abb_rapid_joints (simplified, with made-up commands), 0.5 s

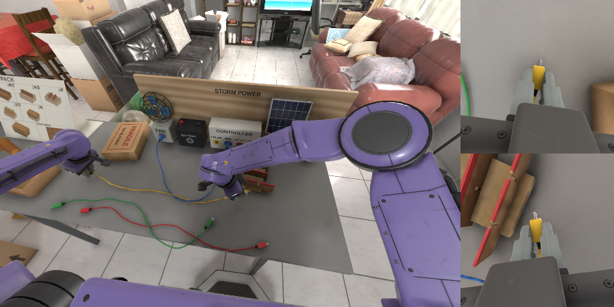R joints 119 -7 54 96 83 88 -51, 426 1 59, 18 -38 -91, -91 -41 0, 14. L joints 140 82 21 90 -85 -84 117, 455 633 45, 6 41 -91, 99 -15 -1, 14. Torso joints 704. Base. Camera 128 9 616, 65 7 -76, 11 -99 0
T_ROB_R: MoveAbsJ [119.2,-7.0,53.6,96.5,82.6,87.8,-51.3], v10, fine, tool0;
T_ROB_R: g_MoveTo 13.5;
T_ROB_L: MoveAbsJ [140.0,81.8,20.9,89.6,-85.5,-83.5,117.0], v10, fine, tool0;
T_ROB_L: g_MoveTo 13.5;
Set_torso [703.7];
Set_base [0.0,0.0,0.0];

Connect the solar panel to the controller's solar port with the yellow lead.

T_ROB_R: MoveAbsJ [131.1,6.9,54.3,112.3,80.6,85.1,-64.6], v200, fine, tool0;
T_ROB_R: g_MoveTo 0.0;
T_ROB_L: MoveAbsJ [150.2,97.9,29.1,116.7,-87.7,-106.2,112.7], v300, fine, tool0;
T_ROB_L: g_MoveTo 0.0;
Set_base [-0.1,0.0,0.0];
